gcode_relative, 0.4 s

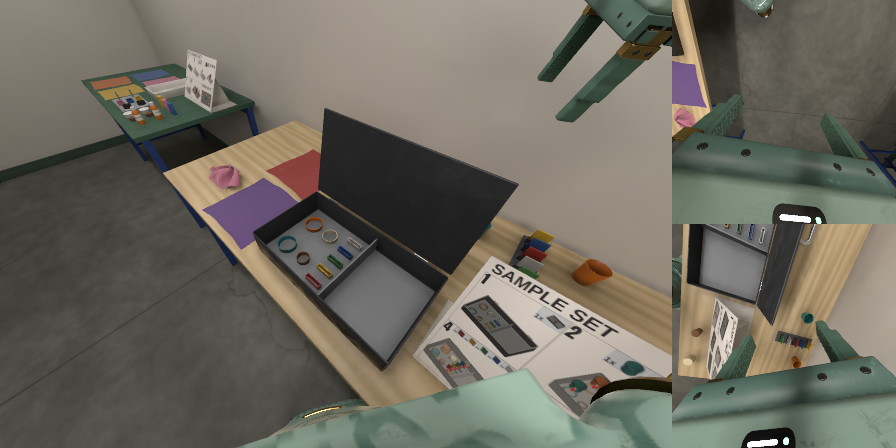R 398 -383 506, 22 -1 -98, 90 -39 21, 85. L 279 578 570, 0 0 -100, -47 88 0, 110. Base. Head -12 48. Camera 131 -16 610, 65 -14 -74, -21 -98 0

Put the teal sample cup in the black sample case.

T1 G91 G1 X14.8 Y-49.5 Z-23.3 A3.6 B-2.6 C-14.9 S85.0
